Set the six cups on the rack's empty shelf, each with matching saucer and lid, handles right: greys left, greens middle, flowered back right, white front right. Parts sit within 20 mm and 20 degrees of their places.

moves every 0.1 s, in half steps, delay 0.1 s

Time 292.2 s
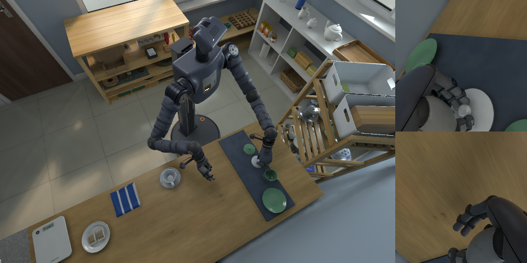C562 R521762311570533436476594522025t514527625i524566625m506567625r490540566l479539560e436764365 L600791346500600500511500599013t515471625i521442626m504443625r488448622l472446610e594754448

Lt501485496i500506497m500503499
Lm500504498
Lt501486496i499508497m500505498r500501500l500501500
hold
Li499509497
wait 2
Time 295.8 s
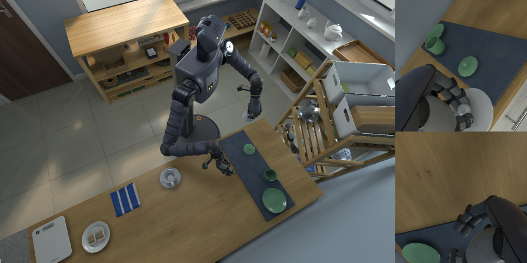C562 R557762321583533454471594516025t514527625i524566625m506567625r490540566l479539560e465764353 L588762420500600500488500599010t515469624i521442625m504444625r488449622l473447610e600762508

R501500502 B500500571
B500500575
L499498503500498500500 B500500578
B500500579
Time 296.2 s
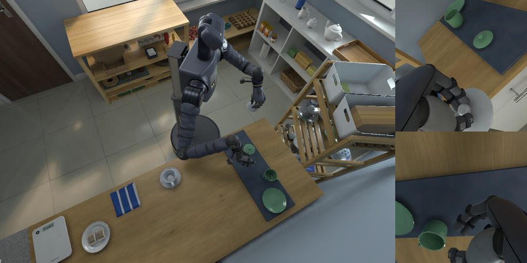C562 R584762336590533471469594510025t514527625i524566625m506567625r490540566l479539560e485764349 L595762438500600500469500595010t515469624i521442625m504444625r488449622l473447610e592762525

B500500580
L500500500 B500500581
B500500581
B500500579
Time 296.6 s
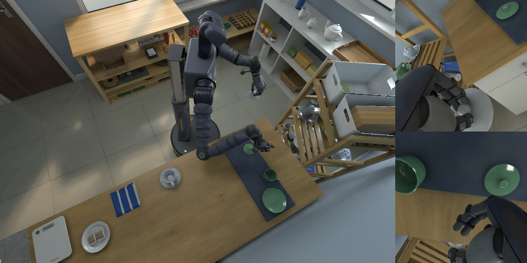C562 R614762362594533494467594502025t514527625i524566625m506567625r490540566l479539560e514764350 L599762464500600500446500584010t515469624i521442625m504444625r488449622l473447610e575762547

B500500577
B500500574
B500500570
B500500565
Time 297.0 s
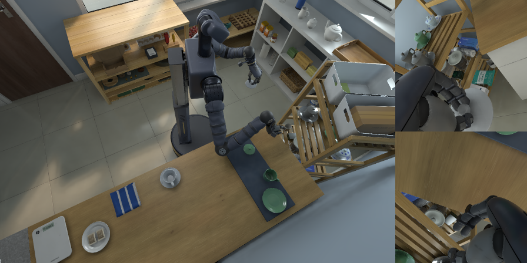C562 R636762393593533516468594494025t514527625i524566625m506567625r490540566l479539560e542764358 L597762489500600500427500569010t515469624i521442625m504444625r488449622l473447610e553762563

L499498498 B500500560
B500500555
B500500548
R499500498 B500500541
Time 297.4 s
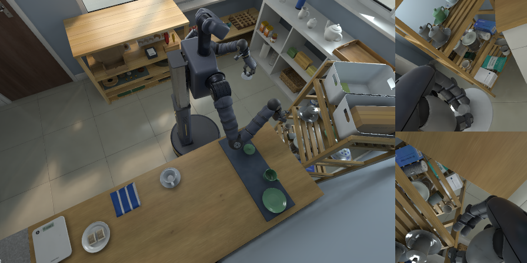C562 R647762421588533534469594488025t514527625i524566625m506567625r490540566l479539560e562764368 L591762508500600500416500554010t515469624i521442625m504444625r488449622l473447610e534762572

B500500533
L501500497 B500500526
R499500498 B500500518
R500500496 L501500497500502500500 B500500509
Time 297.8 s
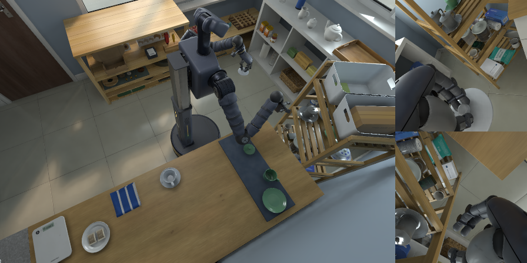C562 R651762437584533543471594485025t514527625i524566625m506567625r490540566l479539560e572764376 L586762517500600500410500544010t515469624i521442625m504444625r488449622l473447610e523762576

B499500502
B496500500
B490500500
B484500500
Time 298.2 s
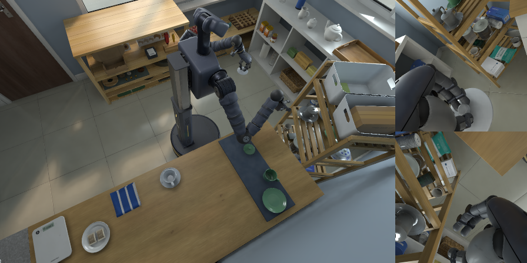C562 R651762439583533545471594484025t514527625i524566625m506567625r490540566l479539560e572764376 L585762518500600500410500544010t515469624i521442625m504444625r488449622l473447610e519762575

B479500499
B474500499
B469500500
B464500500
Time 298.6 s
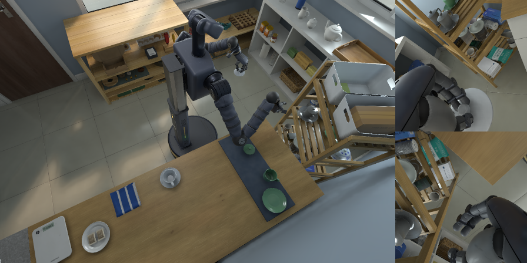C562 R643762435583533544471594484025t514527625i524566625m506567625r490540566l479539560e565764372 L577762514500600500410500544010t515469624i521442625m504444625r488449622l473447610e513762572

B459500500
B454500500
B450500500
R497498499 B447500500
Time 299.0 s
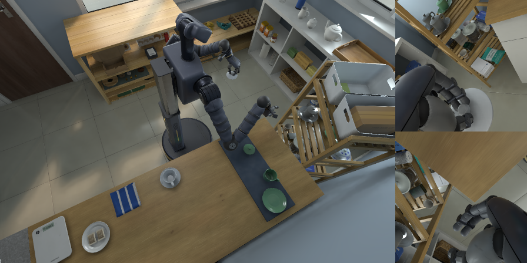C562 R628762426583533544471594484025t514527625i524566625m506567625r490540566l479539560e549764364 L562762506500600500410500544010t515469624i521442625m504444625r488449622l473447610e497762563

B443500500
B440500500
B437500500
B434500500
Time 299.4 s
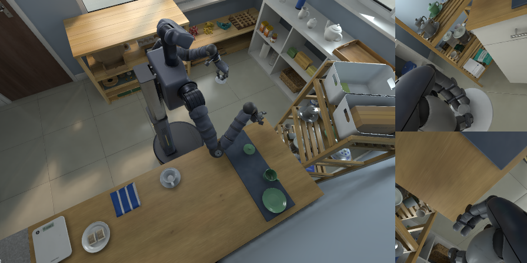C562 R605762414583533544471594484025t514527625i524566625m506567625r490540566l479539560e527764352 L540762494500600500410500544010t515469624i521442625m504444625r488449622l473447610e475762551

B432500500
B431500500
B429500500
B428500500
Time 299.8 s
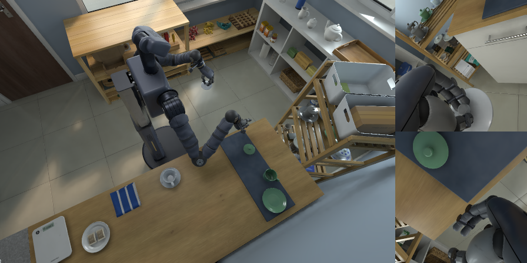C562 R579762400583533545471594485025t514527625i524566625m506567625r490540566l479539560e500764338 L513762479500600500410500544010t515469624i521442625m504444625r488449622l473447610e448762537

B428500500
B428500500
B428500500
B429500501
